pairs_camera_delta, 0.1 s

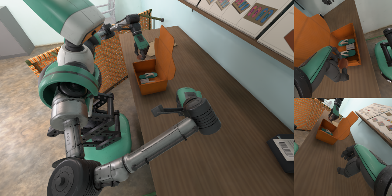R 128 34 510, 6 45 89, 7 -89 44, 38, tips 15 20 124, 21 73 125, 3 74 125, -12 74 122, -28 76 109. L -46 -260 852, -6 63 77, -58 -65 49, 21, tips 17 -22 107, 17 -71 108, 6 -45 64, -10 -42 58, -21 -42 52. Base. Camera 1369, -4 -66 -75

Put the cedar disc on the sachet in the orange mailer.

R: position x=+0 y=+0 z=+0 rotation rx=+0.1 ry=+0.0 rz=+0.0 thumb thumb_x=+0 thumb_y=+0 thumb_z=+0 middle middle_x=+0 middle_y=+0 middle_z=+0 little little_x=+0 little_y=+0 little_z=+0 | L: position x=+12 y=+40 z=-35 rotation rx=-2.0 ry=+8.3 rz=+4.8 grip=-15 thumb thumb_x=+0 thumb_y=-3 thumb_z=-1 index index_x=+0 index_y=+4 index_z=-2 middle middle_x=+0 middle_y=+0 middle_z=+0 ring ring_x=+0 ring_y=+1 ring_z=+0 little little_x=+0 little_y=+0 little_z=+0 | base forward=+0 left=+0 turn_left=+0.0
